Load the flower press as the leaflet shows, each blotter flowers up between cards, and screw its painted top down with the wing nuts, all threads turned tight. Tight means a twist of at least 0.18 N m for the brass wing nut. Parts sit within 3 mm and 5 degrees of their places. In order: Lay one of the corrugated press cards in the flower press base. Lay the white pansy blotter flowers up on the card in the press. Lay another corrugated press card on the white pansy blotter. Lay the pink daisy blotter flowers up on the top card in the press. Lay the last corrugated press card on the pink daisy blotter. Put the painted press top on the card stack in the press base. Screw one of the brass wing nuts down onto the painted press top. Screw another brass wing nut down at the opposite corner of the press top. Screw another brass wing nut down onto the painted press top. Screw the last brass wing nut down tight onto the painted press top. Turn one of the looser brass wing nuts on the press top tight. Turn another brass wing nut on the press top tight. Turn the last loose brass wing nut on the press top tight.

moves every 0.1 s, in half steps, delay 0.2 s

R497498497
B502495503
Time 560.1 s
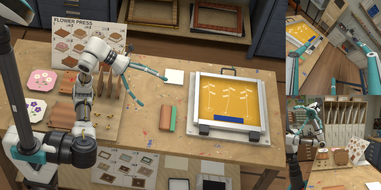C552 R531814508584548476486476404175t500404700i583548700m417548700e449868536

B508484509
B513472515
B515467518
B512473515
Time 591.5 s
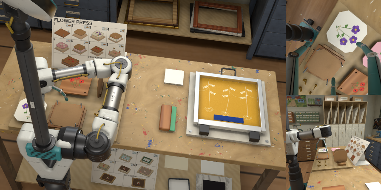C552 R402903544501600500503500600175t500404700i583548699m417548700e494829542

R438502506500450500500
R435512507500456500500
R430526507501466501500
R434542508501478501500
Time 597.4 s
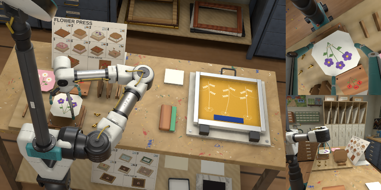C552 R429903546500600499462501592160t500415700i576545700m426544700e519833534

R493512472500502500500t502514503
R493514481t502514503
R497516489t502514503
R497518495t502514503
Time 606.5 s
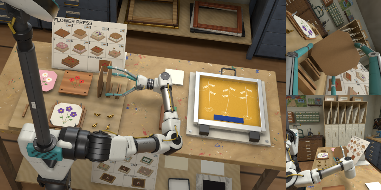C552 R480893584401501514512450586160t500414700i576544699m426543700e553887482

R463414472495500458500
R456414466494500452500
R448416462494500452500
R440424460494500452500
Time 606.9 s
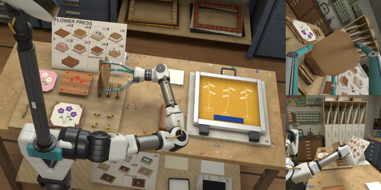C552 R476881581402518513502451587160t500414700i576544699m426543700e558876482

R432434456494500452500
R425448452494500452500
R419462449494500452500
R415482445494500452500t501516503i474485505m523491504
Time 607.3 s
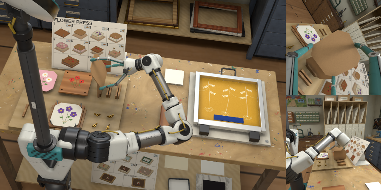C552 R467871575411545511489455589160t500414700i576544699m426543700e561865484

R413496447494500452500
R413512447494500452500
R414522450494500452500e456460579
R418534451494500452500
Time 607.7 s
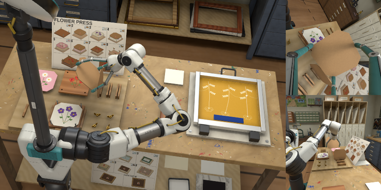C552 R455868566427567509477463590160t500415700i577544699m427544700e558858494

R422542452494500452500t501515503m522489504
R426552453493500451500
R429562456493500451500
R434570457493502451500t501515503i473485505m523490504
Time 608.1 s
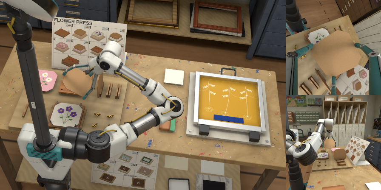C552 R442876557451587506468476591160t500415700i577544699m427544700e546850512

R440578460494502452500t501515503
R448582462494502452500t501515503
R454582467495502455500t502515503
R463574472495500461500t502515503e421480553
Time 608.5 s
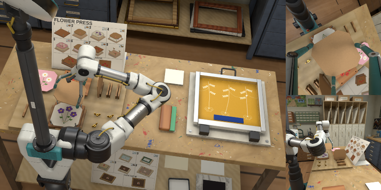C552 R434887551473596503464488592160t500415700i577544699m427544700e535847523

R472564478497500468500t502515503i473486505e436470539
R484542485499500477500t502515503e457468524
Rt502515503
Rt502515503
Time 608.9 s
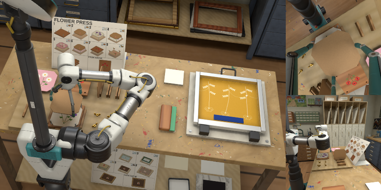C552 R429900547497600499463499593160t500415701i576545699m427544700e520844534

Rt502515503
Rt502515503
Rt502515503
R498500493t502515503m522490504
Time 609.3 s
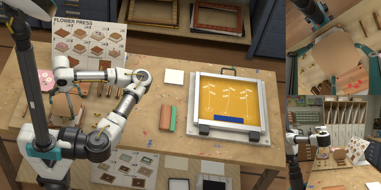C552 R429903546502600499463502593160t500415701i576545699m427544700e517842535

R498506482t502515503
R496510472500500503500t502515503
R494512468t502515503
R494514471t502515503
R495516479t502514503
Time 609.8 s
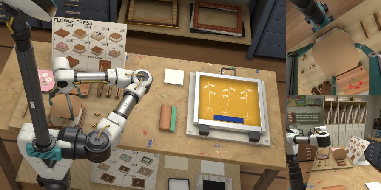C552 R428904544502600499463501593160t500415701i576545699m426544700e517843535

R495518488t502514503
R497518495t502514503
R497520497t502514503
R499522499t502514503
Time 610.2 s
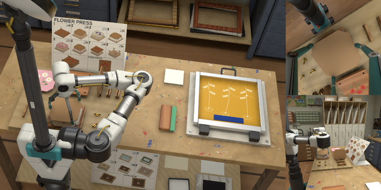C552 R428907540501600499463501593160t500415701i576545699m426544700e518845535

R499526499t502514503m522491504
R499530499t502514503
R497530497t502514503
R497528497t502514503i473485505
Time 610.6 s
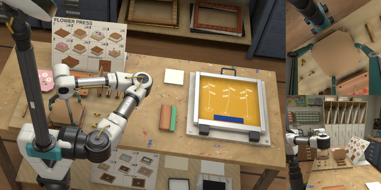C552 R428910540501600499463501593160t500415701i576545699m426544700e518847535

R497520497t502514503
Rt502514503
Rt502514503
Rt503514503
